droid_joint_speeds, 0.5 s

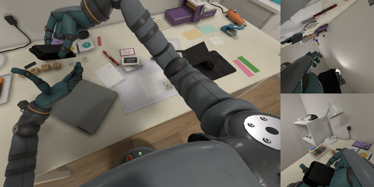R joints 63 12 -32 91 76 -77 44, 463 90 278, -36 70 -62, 87 49 4, 34, tips 16 13 125, 15 78 126, 7 45 62, -10 43 56, -22 42 51. L joints 1 31 -6 108 142 -40 97, 460 126 233, 40 -35 85, -33 81 49, 96, tips 16 35 108, 21 -129 109, 4 -121 112, -13 -115 112, -30 -104 101. Torso joints 623. Camera 116 -25 498, 46 -19 -87, -38 -92 0

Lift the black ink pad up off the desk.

[-0.04, -0.01, -0.02, 0.02, -0.03, 0.03, 0.00, 0.81, 0.000, 0.000, 0.000, 0.000, 0.000, 0.000, 0.000, 0.000, 0.000, 0.000, 0.000, 0.000, 0.000, 0.000, 0.000, 0.00, 0.00, 0.00, 0.00, 0.00, 0.00, 0.00, 0.00, -0.001, -0.021, 0.017, -0.001, 0.018, 0.012, 0.000, 0.005, 0.009, 0.000, 0.008, 0.008, 0.009, 0.009, 0.011, 0.000]
